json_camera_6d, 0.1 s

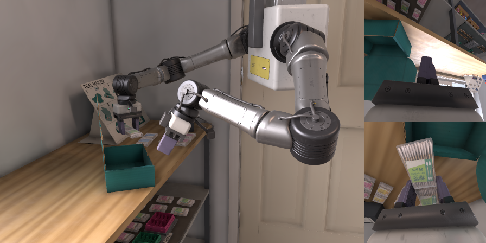R -205 30 1334, 3 97 25, -85 16 -50, 46. L -49 76 978, -48 85 20, 5 25 -97, 0. Base. Camera 483, -2 -97 -26
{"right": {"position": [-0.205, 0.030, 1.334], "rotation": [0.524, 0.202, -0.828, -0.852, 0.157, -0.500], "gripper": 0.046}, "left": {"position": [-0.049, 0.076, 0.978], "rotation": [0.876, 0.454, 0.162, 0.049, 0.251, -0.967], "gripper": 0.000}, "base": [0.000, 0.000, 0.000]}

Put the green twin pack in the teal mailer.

{"right": {"position": [-0.192, 0.042, 1.282], "rotation": [0.402, 0.224, -0.888, -0.915, 0.122, -0.384], "gripper": 0.035}, "left": {"position": [-0.049, 0.075, 0.977], "rotation": [0.876, 0.454, 0.162, 0.049, 0.250, -0.967], "gripper": 0.000}, "base": [0.000, 0.000, 0.000]}
